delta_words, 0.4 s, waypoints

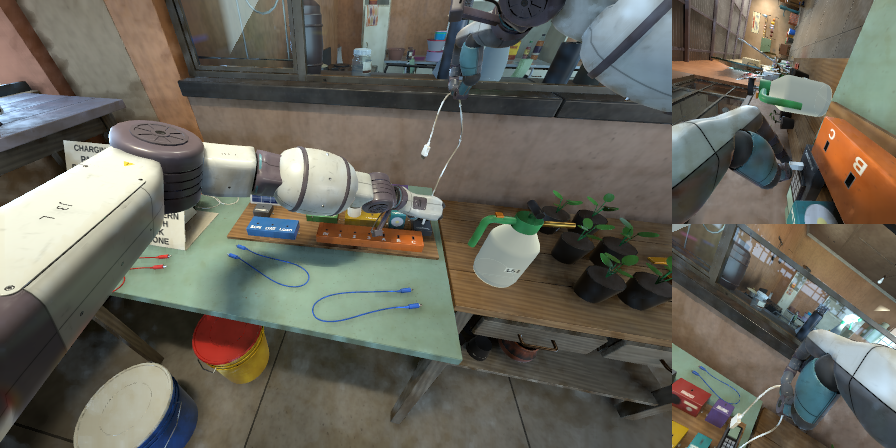R 268 141 609, 4 96 29, 13 -30 95, 0, tips 24 48 134, 28 64 136, 9 56 80. L 286 493 607, 36 69 63, -93 21 30, 0, tips 20 -47 153, 25 -68 156, 9 -55 79. Base. Camera 573, 0 66 75, 100 0 0

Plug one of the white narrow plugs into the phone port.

R right 0 open 1t501505498i501495497m500499501 L left 4 down 5 near 1 tipright 1 open 1t502490497i502510496m500500500 B500500500
